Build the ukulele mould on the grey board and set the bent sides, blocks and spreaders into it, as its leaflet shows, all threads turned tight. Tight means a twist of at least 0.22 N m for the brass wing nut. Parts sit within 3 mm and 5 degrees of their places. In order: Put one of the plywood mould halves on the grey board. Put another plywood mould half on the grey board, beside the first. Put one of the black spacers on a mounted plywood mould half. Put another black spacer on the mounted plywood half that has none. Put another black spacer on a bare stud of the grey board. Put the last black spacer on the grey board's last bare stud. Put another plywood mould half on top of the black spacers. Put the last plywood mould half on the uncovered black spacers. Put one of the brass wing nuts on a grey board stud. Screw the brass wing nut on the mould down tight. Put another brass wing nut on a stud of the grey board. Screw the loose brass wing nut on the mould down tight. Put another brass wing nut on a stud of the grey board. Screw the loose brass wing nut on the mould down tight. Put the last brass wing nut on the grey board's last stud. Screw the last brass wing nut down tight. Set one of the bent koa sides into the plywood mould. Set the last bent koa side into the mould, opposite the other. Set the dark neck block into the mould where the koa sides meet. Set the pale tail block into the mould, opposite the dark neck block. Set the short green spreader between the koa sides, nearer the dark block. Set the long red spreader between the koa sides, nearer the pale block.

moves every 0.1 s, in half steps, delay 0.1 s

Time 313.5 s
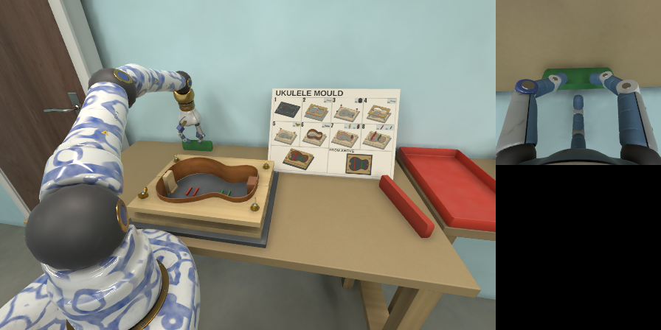C531 R435602478500597523425485565040t500472647i524514647m476514646e417529385

R501526511
R503514510
R502508507
hold
hold
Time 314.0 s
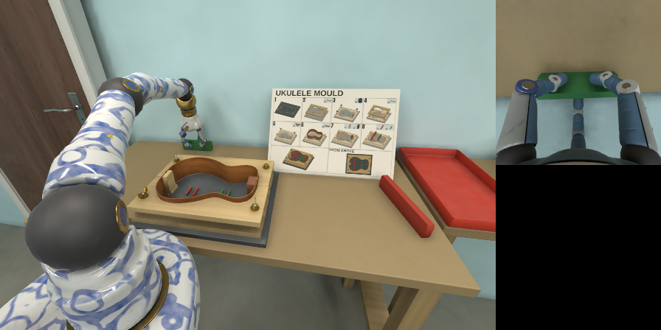C531 R435607481500597524425484565040t500472647i524514647m476514646e419535387

hold
Rm506497501
hold
Rm506497501
Rm506496500
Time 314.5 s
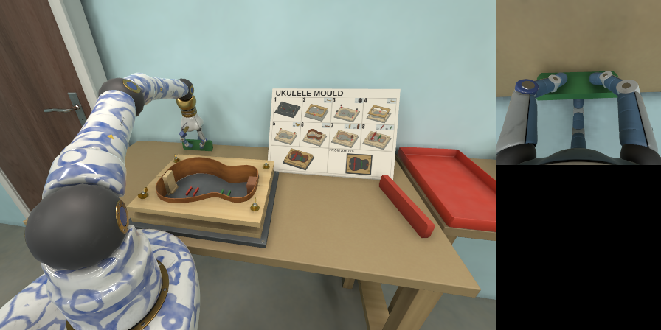C531 R435607481500597524425484565038t500472647i524514647m479512647e419535387

Rm507496500
Rm507495499
Rm508495498
Rm509495497
Rm510494497
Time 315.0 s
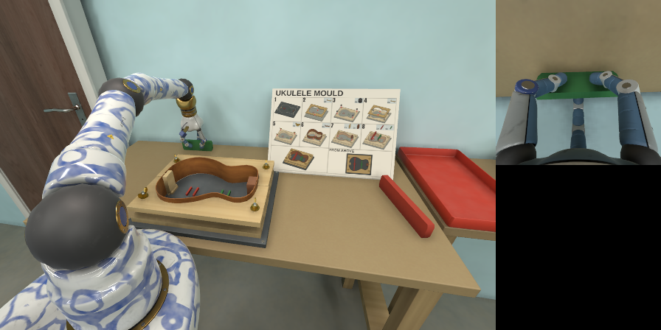C531 R435607481500597524425484565032t500471647i525514647m486508648e419535387

Rt500501500i499500500
Ri498501500m508495497
Rm507496496
R501498498t500502499
R502488494499502502500
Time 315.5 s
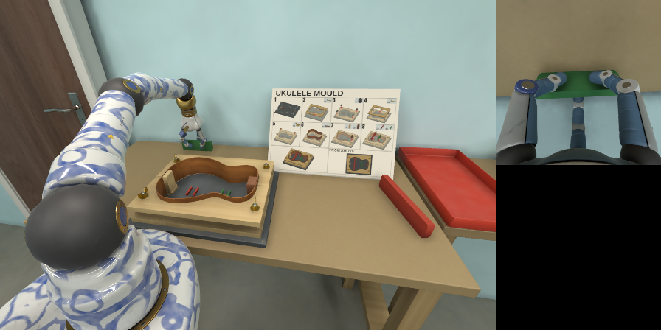C531 R435607481500597524425484565032t500471647i526513647m488507648e419535387

R505472486500506503500
R515452464499518504500e477446477
R526436440495530506500e471428465
R535430418494542508500e468416453
R542432403493550510500e471412445
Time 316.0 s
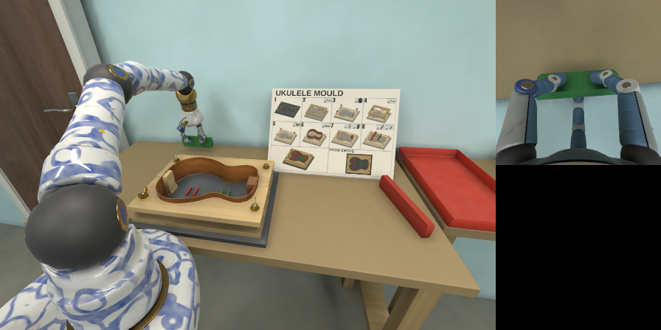C531 R439597472500597522437482576032t500471647i526513647m489507648e414519380

R544436393491554511500e477418442
R545440389490556510500
R547448387490558510500
R548454385491560508500
R552466383490560507500e489452446
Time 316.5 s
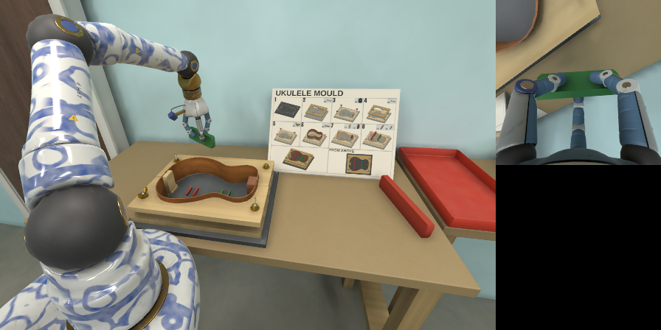C531 R449583447500598518477483596032t500471647i526513647m489507648e410503367

R550476382490562507500e489462451
R551490381490562507500e490470457
R551502378490562507500e492474464
R550512379489562504500e494482472
R548520385489562504500e495488481
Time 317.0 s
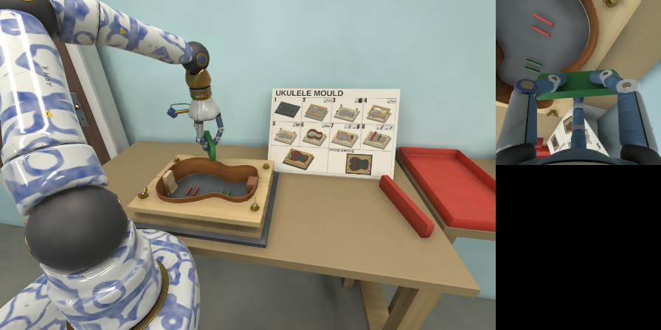C531 R462579416500599511531489594032t500471647i526513647m489507648e408492353

R542526403490552503500e496498492
R534528423493540502500e499504502
R521524453494526501500e497506508
R510516477
R505508494498504499500
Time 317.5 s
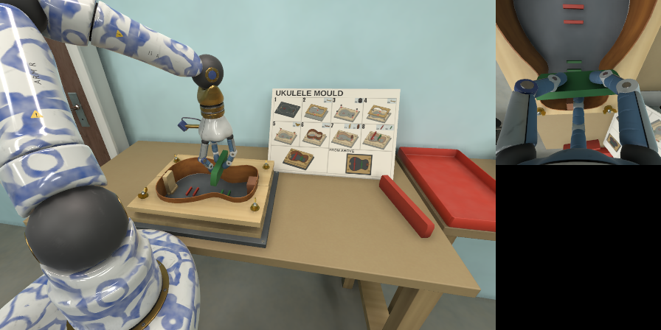C531 R471585393500600505567496575032t500471647i526513647m489507648e408490351

R501502498
R500500500498500499500
hold
hold
R500500500500500497500
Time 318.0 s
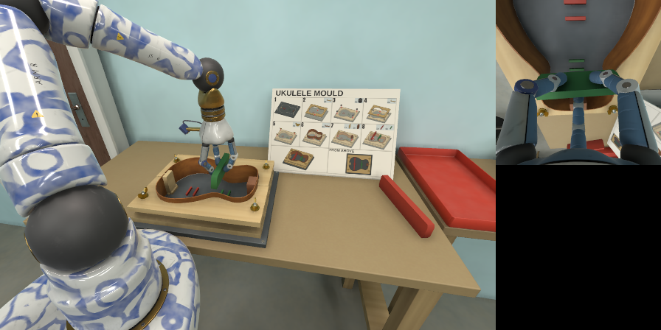C531 R472587392501600504568496574032t500471647i526513647m489507648e407491352

R500500500500502493500
R498502499501502486500
R498502499499502482500
R498502499498502483500
R500502500500500487500
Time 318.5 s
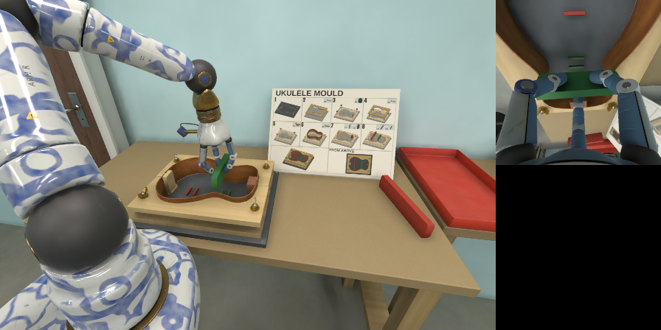C531 R472587392511599504568490573032t500471647i526513647m489507648e401493350

R500502500500500493500
hold
hold
hold
R501502498
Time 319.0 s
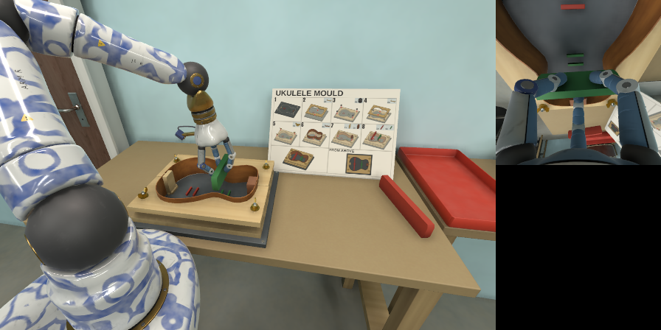C531 R472587392516599504568487573032t500471647i526513647m489507648e399494350

R501506498
R501514498498502499500
R498524499498502496500
R496536499497500488500
R493542500496500479500
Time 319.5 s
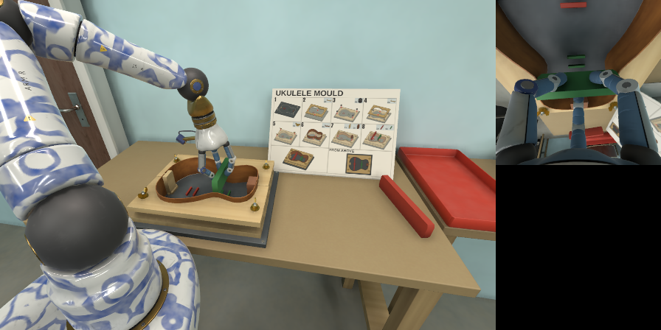C531 R472593392519598502568485572032t500471647i526513647m489507648e397497352

R490542503495500471500e433560512
R490538503494500468500e427570507
R492528501497500478500e448552503
R496518499499500489500
hold
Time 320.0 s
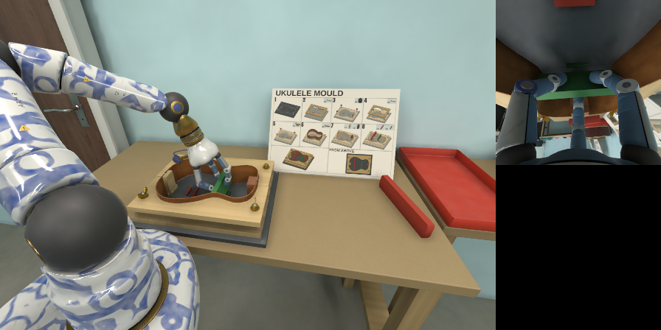C531 R471601392538592499564475573032t500471647i526513647m489507648e384509354

hold
hold
R500500500
R500502500
R500504500
R502506501
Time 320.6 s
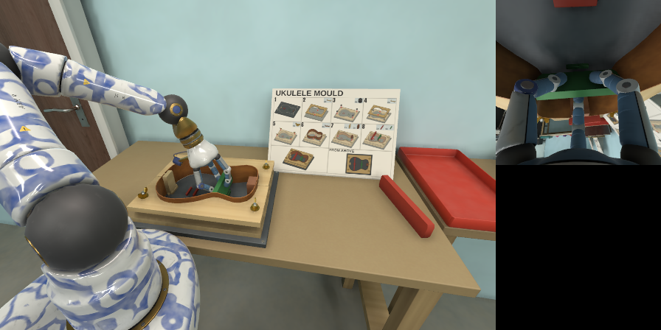C531 R471602392539592498563474573032t500471647i526513647m489507648e383510354

R500506503
R499504502
R497502500
R494502501
R496502502500498503500
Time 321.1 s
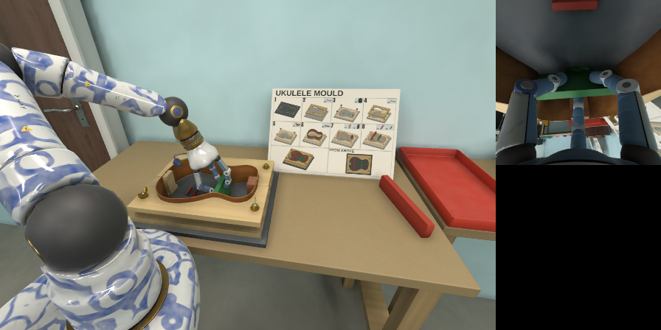C531 R470603393539592498563474573032t500471647i526513647m489507648e383511354

R497500500501498506500
R501502498501500508500
R504502498501500511500
R506504499503500515500
R508504499504500518500
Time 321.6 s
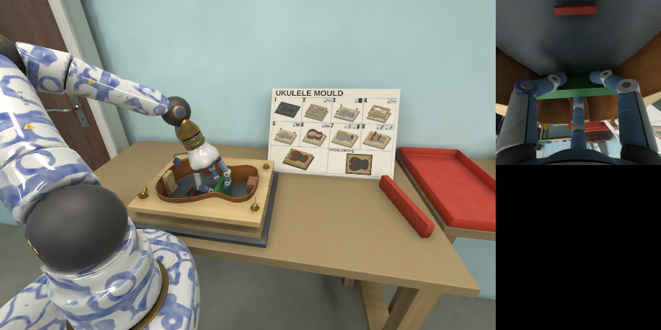C531 R470604393534594499564477573031t500471647i526513647m489507647e387507355

R510502497504500518500
R510504497504500518500
R508504499502500517500
R499498502500500497500
R494498501
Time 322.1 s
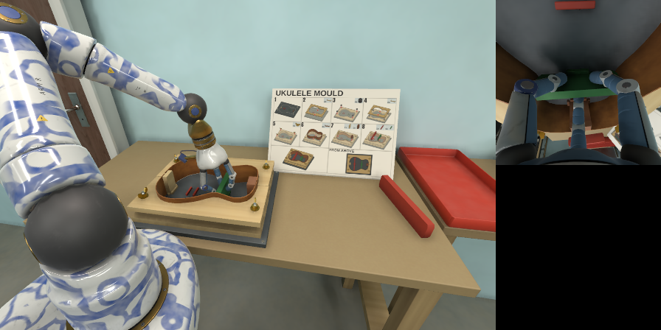C531 R472604392519598502567485572031t500471646i526513647m489507647e398500357

hold
hold
hold
hold
hold
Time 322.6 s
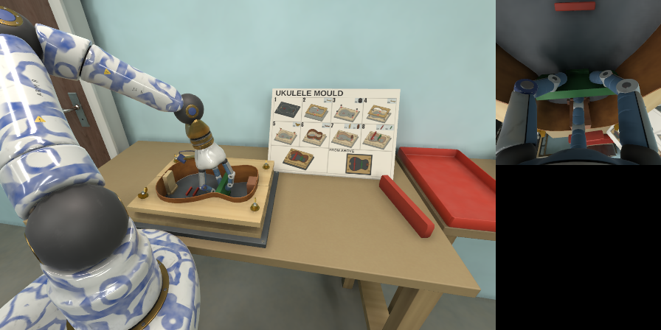C531 R471604392523597502567483573031t500471646i526513647m489507647e396501357

R503500500500500503500
R503500500501500506500
R506502499501500511500
R506504499503500512500
R506504499503502512500
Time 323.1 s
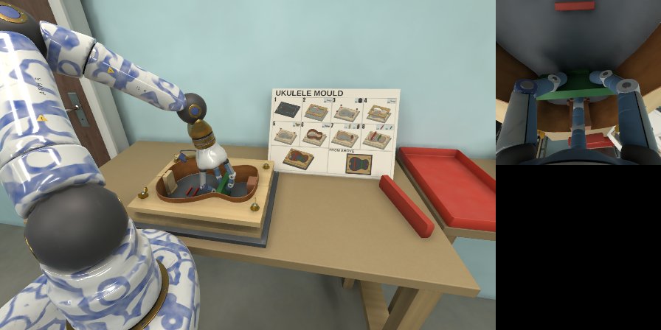C531 R472604392519598502567485572031t500471646i526513647m489507647e399500357

R503502500503502510500
hold
hold
hold
R498502499t500501500i499501500m503498499
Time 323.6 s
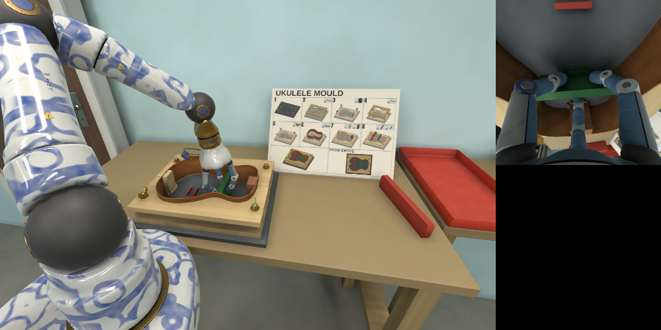C531 R472605392513599504569488572031t500471646i526513647m489507647e404497358

R497502500t500499500i500499500m501500500
R497502500i501501500m499500500
R497502500t500498500i502501500m499501499
R497500500t500497500i502502500m498501499
R497500500500498500500t500497500i503502500m498501500
Rt500495500i504504500m492504500
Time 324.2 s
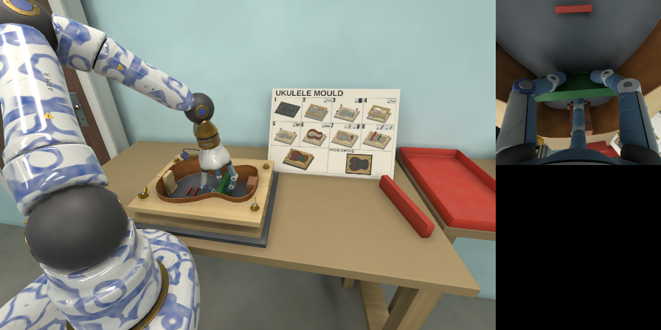C531 R471605393513599504569488572036t500469647i528514647m487508647e404497358

R500498500500500500500t500498500i502503500m488506500
R500490500t500501500i499501500m487507499
R500478500i497499499
R500456500e487490480
R500440500t500501500m498501500
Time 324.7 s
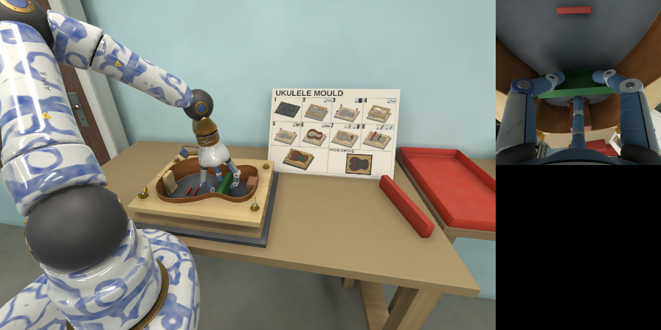C531 R471602392513599504568488572048t500468647i529516647m473515647e403496357

R500442500i499500500
R500454500
R500474500
hold
hold
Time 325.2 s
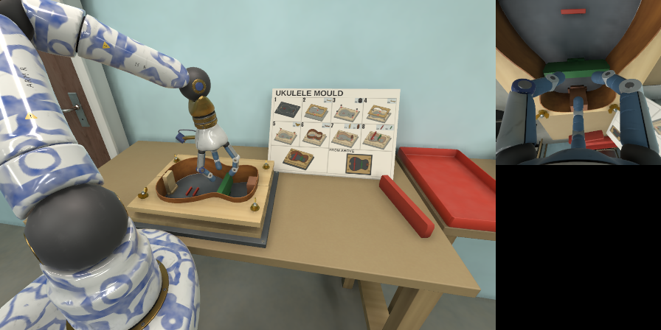C531 R471590392513599504568488572048t500468647i528516646m472516647e401493350

hold
R500490500t500501500i499500500m501500500
R500480500t500506499i493496498m507496498
R500476500t500502500i498499500m502499500
R502478501t500504499i496498499m505497499
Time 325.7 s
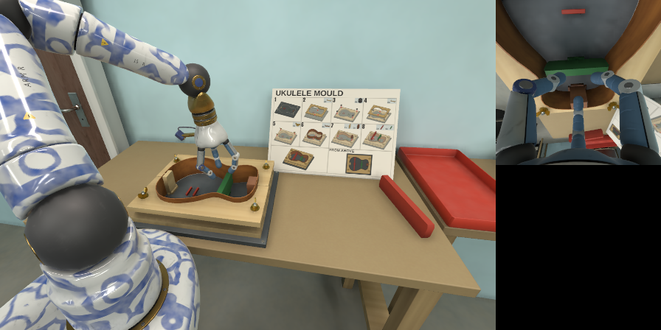C531 R471588392513599504568488572041t500471646i525514646m475514646e401492350

R500486500t500511496i487493495m513492495
Rt500502500i498499500m502499500
Rt500506499i492496498m507496498
Rt500494502i507504503m493504503
hold
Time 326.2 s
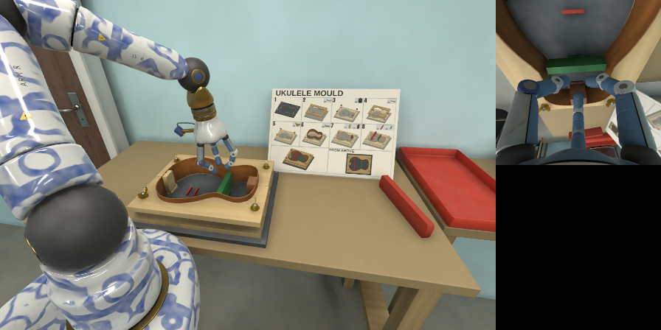C531 R471585392513599504568488572026t500478645i517510644m482510644e400492348

B498494500
Rt500498501 B495484500
Rt500499501 B492473501
B490464501
B488457501
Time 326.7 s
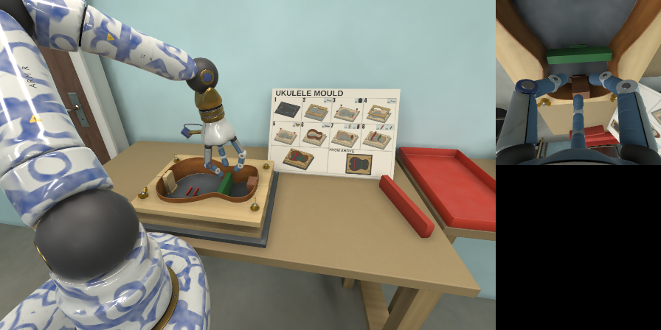C531 R478585388513599504568488572039t500472647i524514646m477513646e406492345

B487453501
B487453501
B488456500
B489461500
B491470501
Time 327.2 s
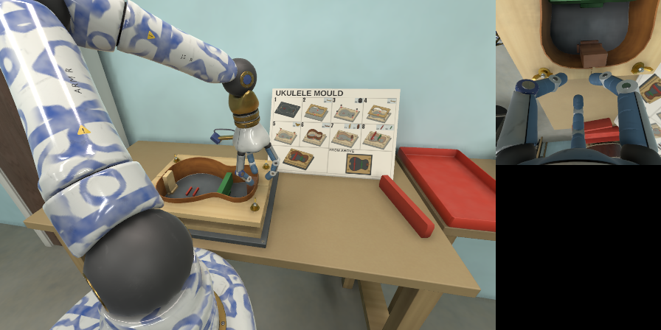C531 R500585377513599504568488572039t500472647i524514646m477514646e427492334

B494480501
hold
hold
hold
hold
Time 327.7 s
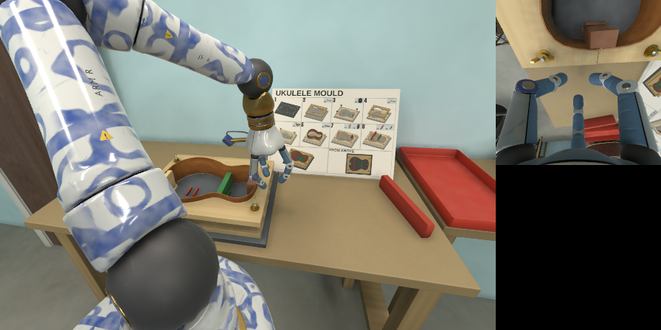C531 R506586374513599504568488572039t500472647i524514646m477514646e435492330

R506500499
R518502499500498500500
R540504500499496502500
R577506501498494503500
R607508502496492505500e587506557
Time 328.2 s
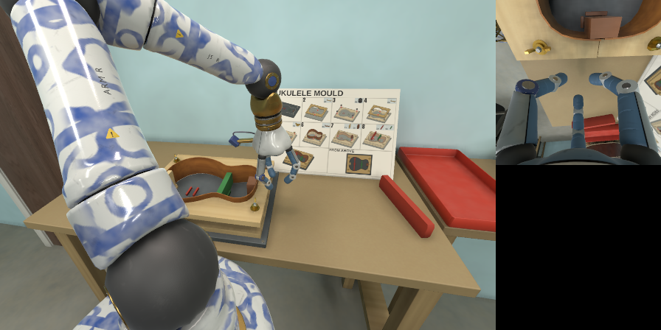C531 R514586374512599503566490574039t500472647i524514646m477514646e442491334

R626510501498492506500e601514562
R631512500499490504500e608522560
R636512501499490504500e614530555
R637512499499490504500e617538547
R636512501499490504500e620544537
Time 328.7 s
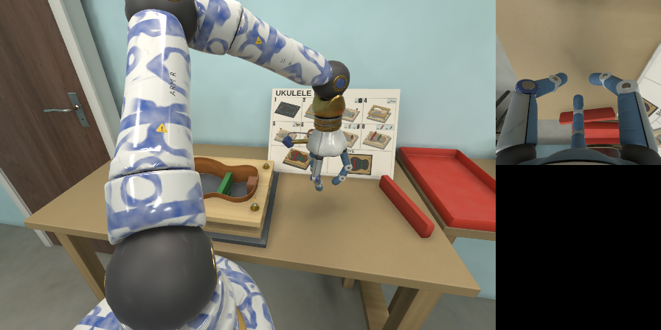C531 R548589375506600502560495580039t500472647i524514646m476514646e471498350

R634512500499490504500e620550527
R636512501499490504500e623558517
R634512502500490503500e626564506
R630512502500490503500e625568492
R620512501500490503500e620572481
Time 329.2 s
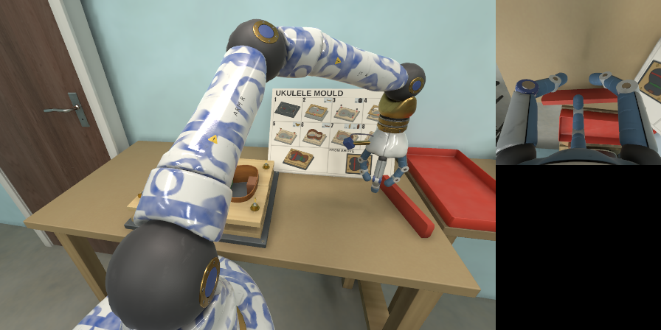C531 R579592375502600500554499584039t500472647i524514646m476514646e498511354

R590510501500492503500
R560506501
R529502502503498500500
hold
hold
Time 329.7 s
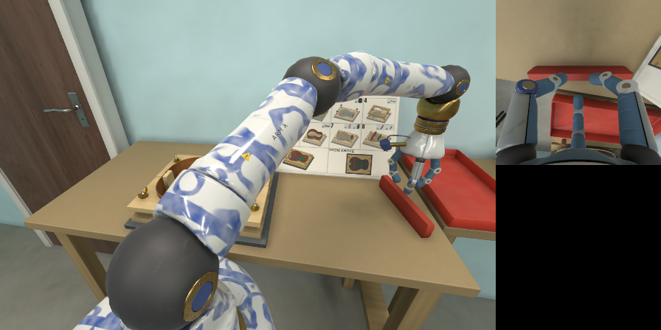C531 R597594375499600500550501587039t500472647i524514646m476514646e520524349

hold
hold
hold
R499508502
R500516500
R500530500
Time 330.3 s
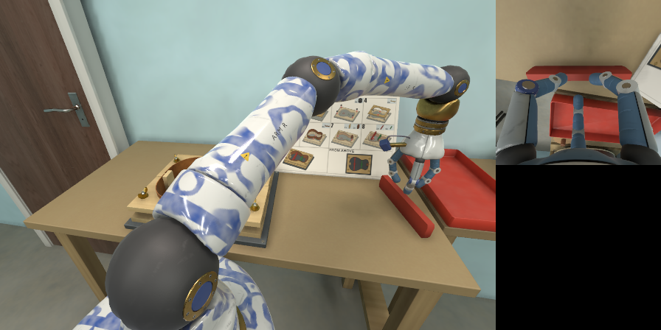C531 R597595375500600500550500587039t500472647i524514646m476514646e520525350

R500538500
R499542502
R500538500
R501532498
R504526501
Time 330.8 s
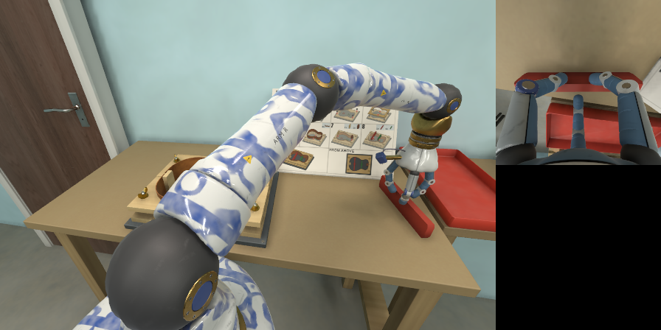C531 R597604375499600500550500587039t500472647i524514646m476514646e520528351

R506516499
R506508499
hold
hold
hold
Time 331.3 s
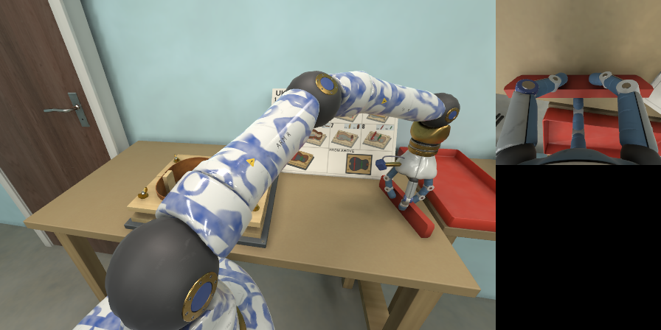C531 R598607375500600500550500587039t500472647i524514646m476514646e522530351

Rm506497501
hold
Rm506497501
Rm506496500
Rm507496499
Rm508495499
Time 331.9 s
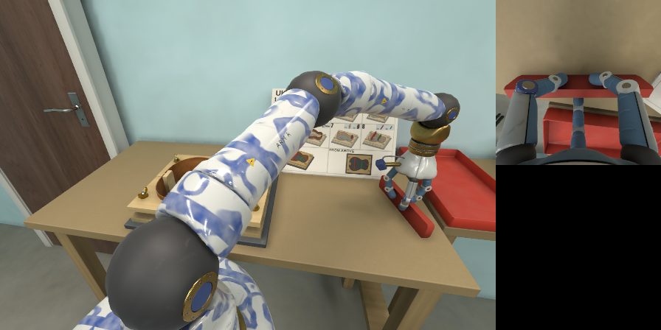C531 R598607375500600500550500587034t500472647i524514646m483510648e521530351

Rm508495498
Rm508495498
Rm510494496
hold
Rm508495496
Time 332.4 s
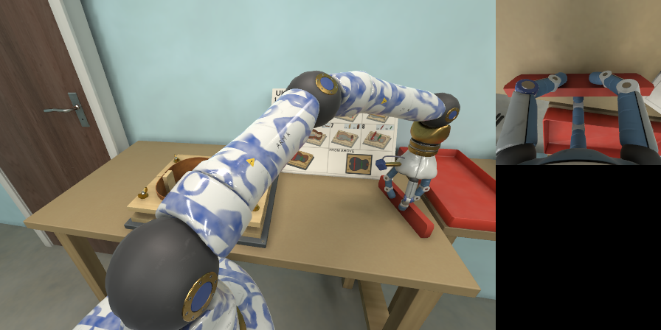C531 R598607375500600500550500587031t500471647i525513646m488507648e521530351

Rt500502499i498502500m507496497
R500498500
R494488501
R483476502
R454462507498502499500e451460518
R427452512e423444524
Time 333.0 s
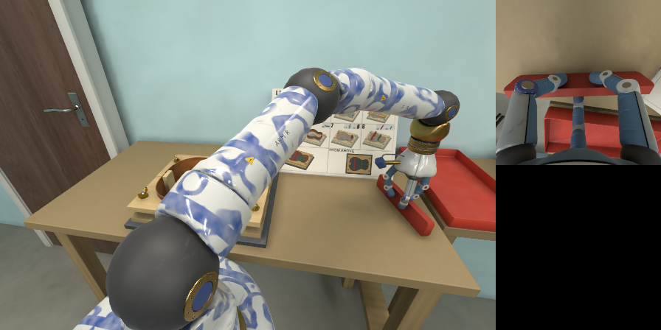C531 R596605375500600500550500587031t500472647i526513647m489507648e520528351

R401450517500504500500e403434524
R385456518500506500500e394432517
R375460518499506502500e388436507
R371462520499504502500e392442500
R374464519499504502500
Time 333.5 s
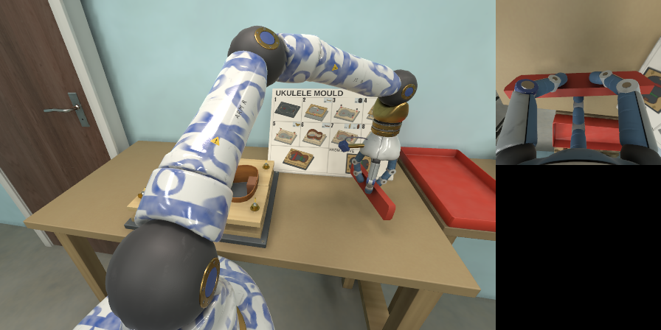C531 R571594379501600501553499585031t500472647i526513647m489507648e495511356

R374466519499506502500
R374468519498506503500
R371470520498506503500e404466471
R371474520499506502500e403472468
R370476521499506502500e410474463
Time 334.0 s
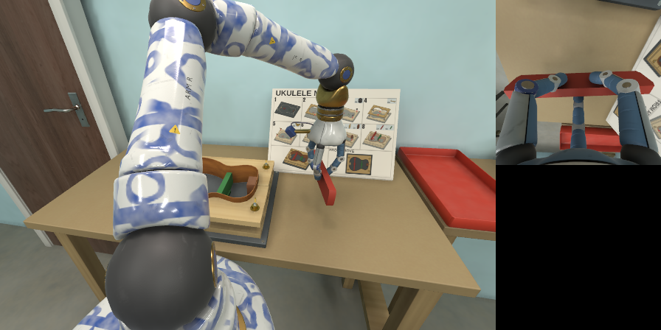C531 R538586384500600501557499582031t500472647i526513647m489507648e468498350

R370480521499506502500e416478458
R371482520e422484457
R371486520499504502500e425490457
R371490520499506502500e430494459
R370496521500506503500e435500460
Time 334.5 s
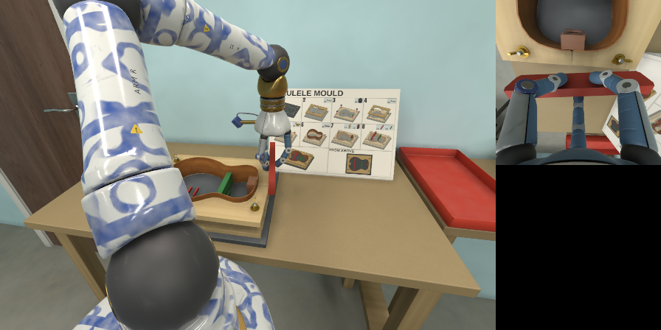C531 R505581389500600500561500579031t500472647i526513647m489507648e446493339

R370500521500506503500e438506462
R371502520499506502500e441510465
R371504520499504502500e443514469
R371506520500504503500e446518471
R377508519500506503500e451520475
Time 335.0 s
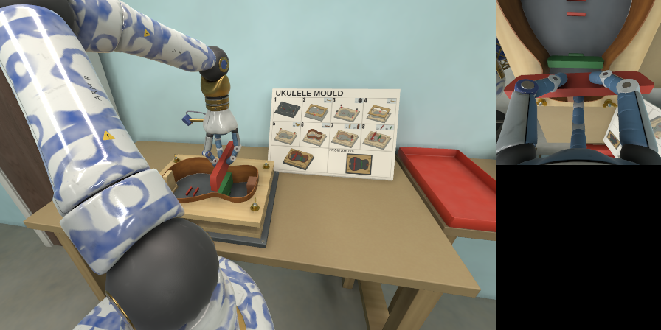C531 R468581395500600500565500576031t500472647i526513647m489507648e426496327

R395514515e459522484
R417518512
R451518508502502501500
R478514506
R496508502
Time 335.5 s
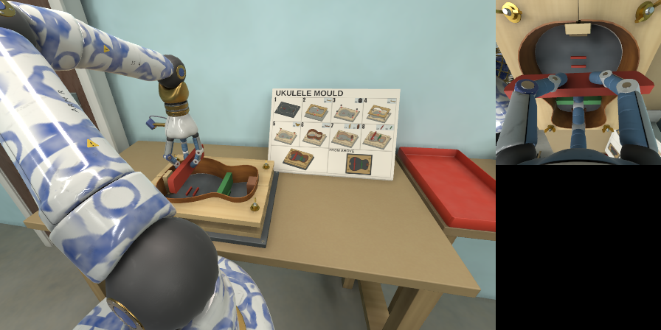C531 R446585398499600500568500574031t500472647i526513647m489507648e419500324

hold
hold
R500500500500500500500
R501502498500502497500
R500506497499502494500
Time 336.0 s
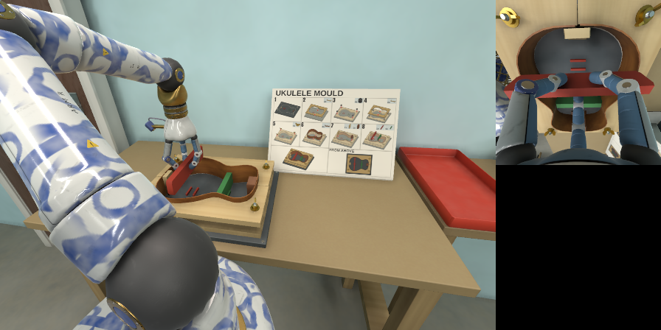C531 R446586398499600500568500574031t500472647i526513647m489507648e419500325

R500510497502502494500
R501520498
R501528498502502501500
R506536499503502510500
R507540498504500518500
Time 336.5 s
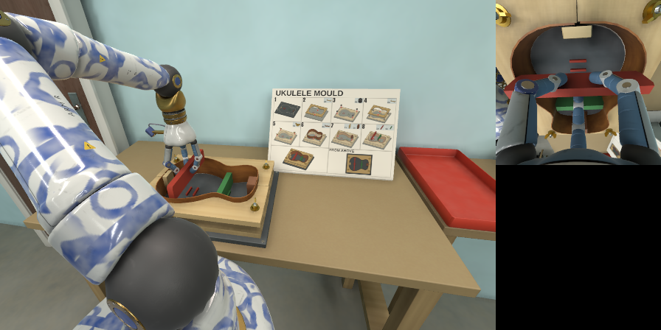C531 R446591398501600501569498572031t500472647i526513647m489507648e417502325

R510540497505500524500
R508536499506500525500e532490527
R507524498504500518500
R504514498503500510500
R501506498
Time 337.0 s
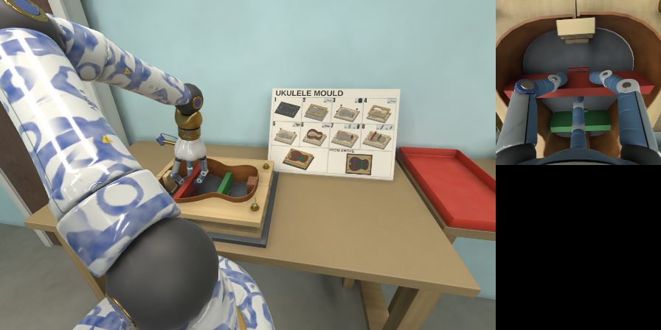C531 R447600397484599505569508572031t500472647i526513647m489507648e424500331

hold
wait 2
R500500500
R499502502
hold
R500504500
